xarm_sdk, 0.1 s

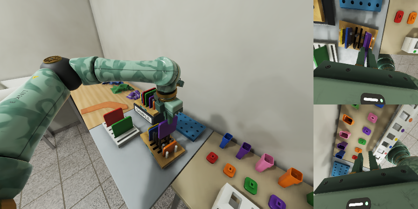R 450 -304 284, 0 -1 -100, -98 -21 0, 18. L 503 103 226, 12 -8 -99, -57 -82 0, 8. Base. Head 21 35. Camera 182 32 531, 76 30 -57, 36 -93 0
right.set_servo_cartesian([450.1, -304.1, 284.1, -179.9, -0.3, -77.6])
right.set_gripper_position(137)
left.set_servo_cartesian([503.3, 103.0, 225.5, 180.0, -8.6, -34.4])
left.set_gripper_position(61)
base.move(0.0, 0.0, 0.0)
head.move(21.4, 34.8)

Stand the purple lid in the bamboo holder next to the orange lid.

right.set_servo_cartesian([450.1, -303.7, 284.1, -180.0, -0.3, -77.6])
left.set_servo_cartesian([503.4, 104.9, 210.0, 178.7, -7.7, -34.2])
left.set_gripper_position(0)
